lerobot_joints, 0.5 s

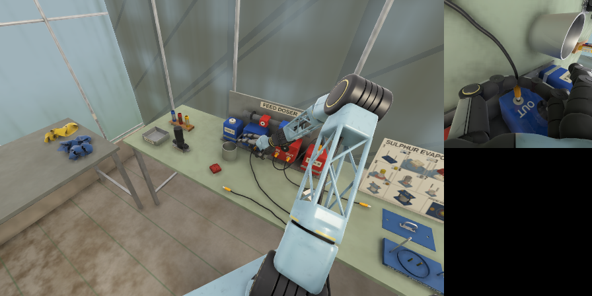R joints 57 51 25 99 50 23 -118, 761 -355 909, 59 27 -76, 65 40 65, 0, tips 0 -14 161, 30 105 171, 0 8 163, -30 105 171. Torso joints 545. Base. Head -23 41. Camera 18 170 1705, 70 -30 -65, -39 -92 0
{"j1.pos": 56.7, "j2.pos": 51.4, "j3.pos": 24.9, "j4.pos": 98.9, "j5.pos": 50.0, "j6.pos": 23.5, "j7.pos": -118.3, "grip.pos": 0, "thumb_x.pos": 0.0, "thumb_y.pos": -14.1, "thumb_z.pos": 160.5, "index_x.pos": 30.3, "index_y.pos": 105.2, "index_z.pos": 170.7, "middle_x.pos": 0.0, "middle_y.pos": 8.1, "middle_z.pos": 162.5, "ring_x.pos": -30.3, "ring_y.pos": 105.0, "ring_z.pos": 171.2, "t1.pos": 544.6, "forward.pos": 0.0, "left.pos": 0.0, "turn_left.pos": 0.0, "pan.pos": -23.1, "tilt.pos": 40.9}

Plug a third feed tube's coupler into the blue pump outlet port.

{"j1.pos": 56.4, "j2.pos": 51.7, "j3.pos": 24.5, "j4.pos": 98.2, "j5.pos": 49.8, "j6.pos": 23.8, "j7.pos": -117.9, "grip.pos": 0, "thumb_x.pos": 0.0, "thumb_y.pos": -5.1, "thumb_z.pos": 154.5, "index_x.pos": 30.3, "index_y.pos": 110.7, "index_z.pos": 167.3, "middle_x.pos": 0.0, "middle_y.pos": -4.4, "middle_z.pos": 155.0, "ring_x.pos": -30.3, "ring_y.pos": 110.6, "ring_z.pos": 167.5, "t1.pos": 544.6, "forward.pos": 0.0, "left.pos": 0.0, "turn_left.pos": 0.0, "pan.pos": -23.1, "tilt.pos": 40.9}
